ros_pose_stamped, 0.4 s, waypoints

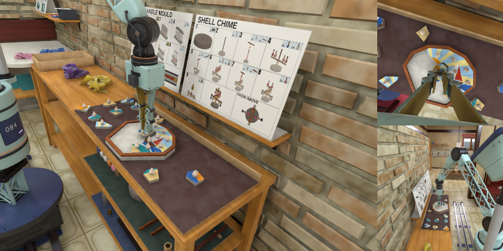R 777 -83 78, 0 1 -100, 80 -60 0, 15. Base. Camera 975 -872 522, -4 88 -48, 99 8 7
pose: {position: {x: 0.7769, y: -0.0835, z: 0.0782}, orientation: {x: -0.896, y: -0.445, z: -0.003, w: 0.002}}
gripper: {position: 0.0155}
base: {forward: 0.0000, left: 0.0000, turn_left: 0.000}

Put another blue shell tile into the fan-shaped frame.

pose: {position: {x: 0.7769, y: -0.0834, z: 0.0717}, orientation: {x: -0.895, y: -0.445, z: -0.004, w: 0.002}}
gripper: {position: 0.0000}
base: {forward: -0.0001, left: 0.0000, turn_left: 0.000}
